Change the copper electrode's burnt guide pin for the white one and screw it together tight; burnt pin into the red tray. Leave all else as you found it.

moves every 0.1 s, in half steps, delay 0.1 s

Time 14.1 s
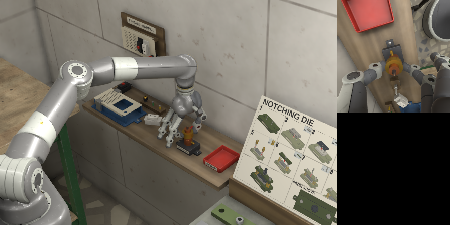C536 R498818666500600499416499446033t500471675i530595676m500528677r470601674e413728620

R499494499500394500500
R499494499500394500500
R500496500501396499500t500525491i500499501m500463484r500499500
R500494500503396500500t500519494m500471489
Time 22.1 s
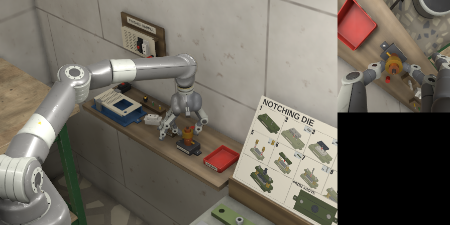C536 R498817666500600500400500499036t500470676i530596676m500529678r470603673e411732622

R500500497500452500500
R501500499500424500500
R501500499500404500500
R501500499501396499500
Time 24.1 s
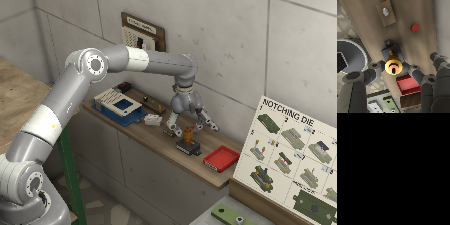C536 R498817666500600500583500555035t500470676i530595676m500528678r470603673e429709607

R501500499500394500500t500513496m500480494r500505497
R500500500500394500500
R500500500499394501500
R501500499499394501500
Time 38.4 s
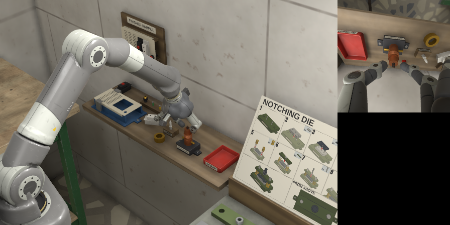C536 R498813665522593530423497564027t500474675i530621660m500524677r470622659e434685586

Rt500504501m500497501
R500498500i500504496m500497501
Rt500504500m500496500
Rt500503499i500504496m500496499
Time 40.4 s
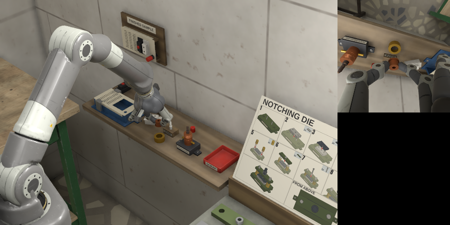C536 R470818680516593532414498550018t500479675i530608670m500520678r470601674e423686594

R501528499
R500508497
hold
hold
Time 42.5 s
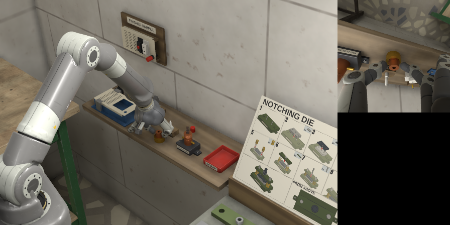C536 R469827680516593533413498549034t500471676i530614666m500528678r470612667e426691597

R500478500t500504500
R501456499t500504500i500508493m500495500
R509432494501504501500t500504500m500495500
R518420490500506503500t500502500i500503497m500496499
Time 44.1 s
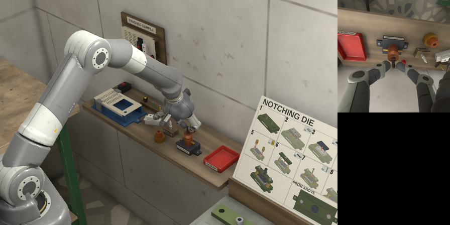C536 R498813665519593531423494564011t500481676i530625657m500515678r470624657e436686584

Rt500505500m500495500
Rt500501500m500499500
Rt500503498i500498502m500494497r500498501
Rt500507496i500494505m500488494r500493506
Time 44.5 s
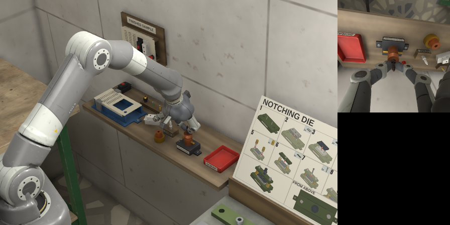C536 R498813665520593531423495564006t500484676i530625657m500513679r470624657e435686584

R500496500t500510496i500493506m500485493r500493506
R500480500i500492506r500492506
R501462499i500492506r500492506
R504454496i500492506r500492505
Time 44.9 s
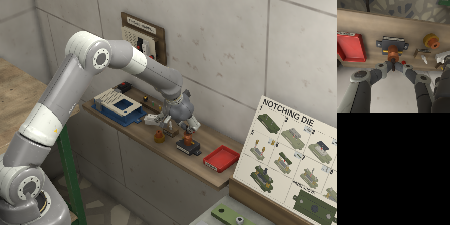C536 R498810665520593531423495564003t500485675i530616664m500511678r470616664e434684583

R511456494500504500500i500492505r500492505
R536470485499512501500i500492505r500492505
R562486472499520501500i500492505r500492505
R581498465499530501500i500492505r500492505
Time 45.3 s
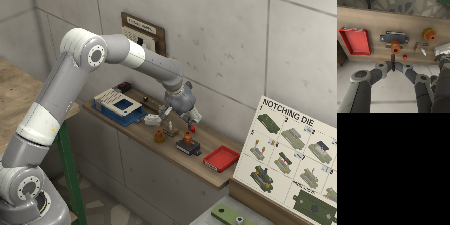C536 R503802662521593530428495569003t500485675i530607670m500511678r470606670e434682581

R588508461499538501500i500493504r500491504
R587518463500542500500r500492504e511534528
R582528464500542497500e511540531
R571538470500536497500i500498501e515544527
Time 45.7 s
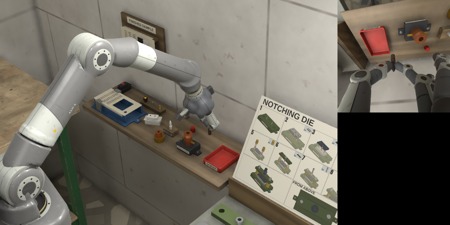C536 R520804655527594523447494585003t500485675i530599675m500511678r470597675e437687585

R555546474500528497500
R533548485500518497500
R514542494501510499500
R503524500
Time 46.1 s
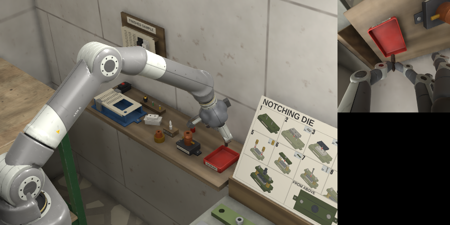C536 R532814649532593516467495594003t500485675i530598675m500511678r470595676e442698590

hold
R499498499
hold
R500502500
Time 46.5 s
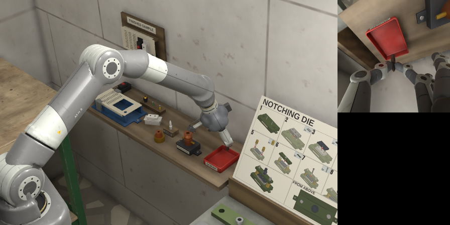C536 R533816649533593516468494595003t500485675i530598675m500511678r470595676e442698590

R500520503
R501536504500500497500
R501544504
R499538501
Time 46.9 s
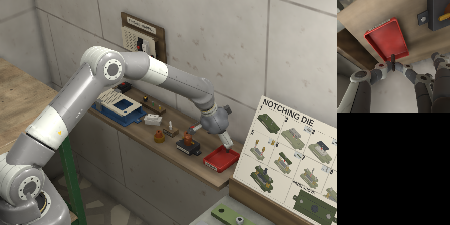C536 R533822650533593516468495595003t500485675i530598675m500511678r470595676e443702592

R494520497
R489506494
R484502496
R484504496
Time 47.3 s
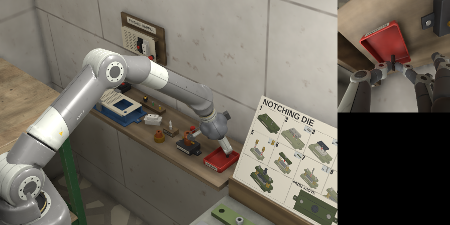C536 R531825649534593517468495595003t500485675i530598675m500511677r470595676e443702593

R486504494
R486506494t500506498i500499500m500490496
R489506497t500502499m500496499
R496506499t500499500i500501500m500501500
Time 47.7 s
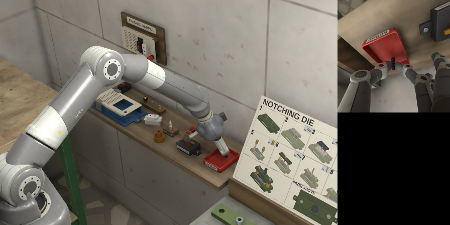C536 R529826648534593517468495595003t500485675i530597676m500511677r470595676e442701593

Rt500498500i500501500m500502500
Rt500497500m500503500
Rt500496500m500504500
Rt500494500i500513492m500506500r500515492
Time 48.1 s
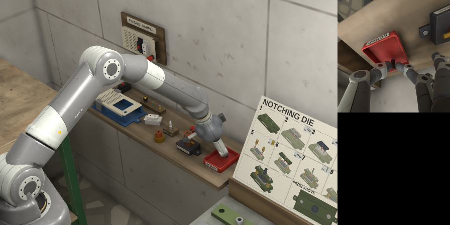C536 R528827648534593516468495595008t500483676i530598675m500514678r470595676e441701593

Rt500496500i500519488r500517491
Rt500498500i500520487r500517490
Ri500514490r500516489
Ri500508493r500513490
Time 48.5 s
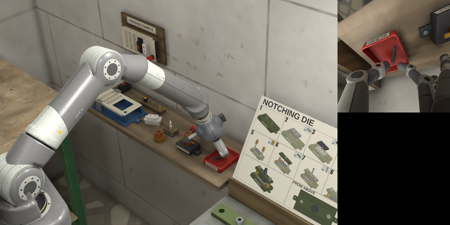C536 R528827648534593516468495595018t500478676i530618663m500519678r470613667e442701593

Ri500505496r500509493
R500490500t500499500i500504496m500501500
R500468500r500503497
R494450503499498501500i500505496
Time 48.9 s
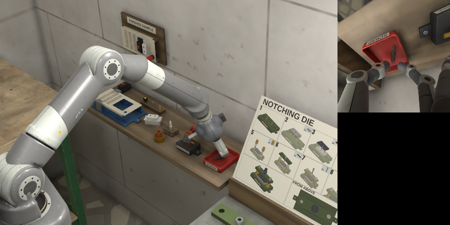C536 R528825648534593517468495595019t500478676i530621660m500520678r470623658e441699592

R484444513499494501500r500501499
R469446528499486501500i500503497
R447452546499478501500
R430462560499472501500
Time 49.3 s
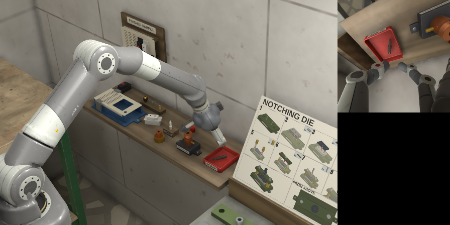C536 R523813653532593518461495592020t500477676i530625657m500520678r470625657e436692590

R422474569500466503500e475480503
R420482570500462503500
R420490570500460500500
R419498571501460499500
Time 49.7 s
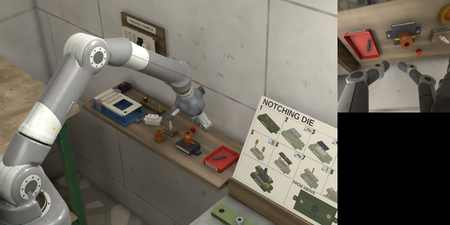C536 R506808668525593526438495578020t500477676i530625657m500520678r470625657e432688590

R419504571503464500500
R420510570503468500500
R426518564504472499500
R440526553504478499500
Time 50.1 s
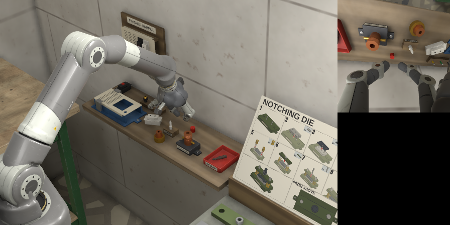C536 R488809684518593533419495559020t500477676i530625657m500520678r470625657e430690593

R461532532501488499500
R483530514501494499500
R496518504
R500504500501500501500
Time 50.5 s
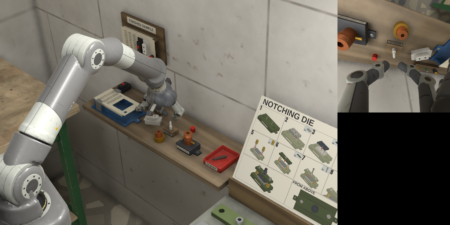C536 R481816690516592535414496551020t500477676i530625657m500520678r470625657e430694596

hold
hold
R500520500
R500540500t500504500m500496500
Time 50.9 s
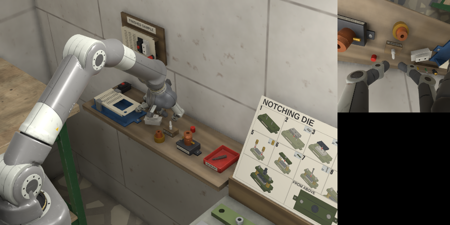C536 R481816690516592536414495551020t500477676i530625657m500520678r470625657e430694596

R500546500t500505500m500495500
R501536501
R500522500t500505500m500495500
Rt500505500m500495500
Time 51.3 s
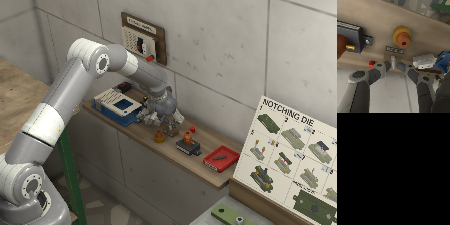C536 R481824690516592535414495551012t500481676i530625657m500516678r470625657e432699599

Rt500505500m500495500
Rt500502500m500498500
Rt500503499i500498502m500495498r500499501
Rt500506497i500493506m500489495r500494505
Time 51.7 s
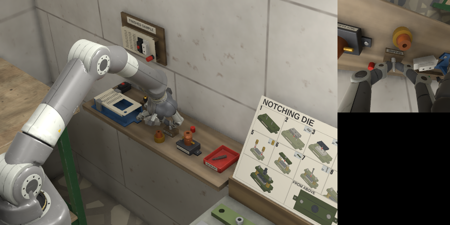C536 R481825690516592536414495551005t500485676i530625657m500513679r470625657e432699599

R500496500t500509496i500493506m500485493r500493506
R500478500i500492506r500492506
R501458499t500509496i500492506m500485494r500492506
R504438493500502500500i500492506r500492506
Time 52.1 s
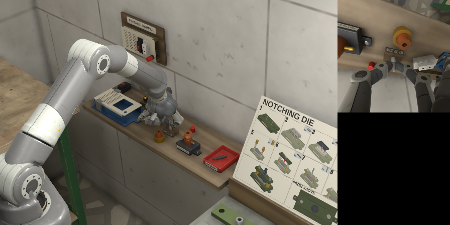C536 R481822691516592536414495551003t500486675i530616664m500512678r470617664e431696598

R509426483500506500500i500492505r500492505
R520424466499510501500i500492505r500492505e482450470
R533432451499512501500i500492505r500492505e488454465
R544450434500512500500i500492505r500492505e499458459
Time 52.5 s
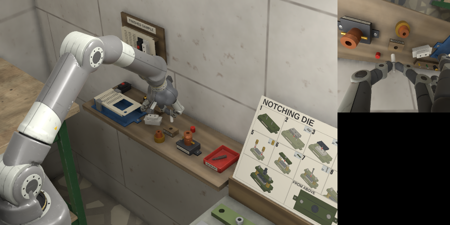C536 R483808687517592535417495555003t500486675i530608670m500512678r470608669e429688593

R552468424500512500500i500492504r500492504
R550490426499510501500
R543506435499508501500i500496502r500496502
R529520458500506500500i500496501r500496502
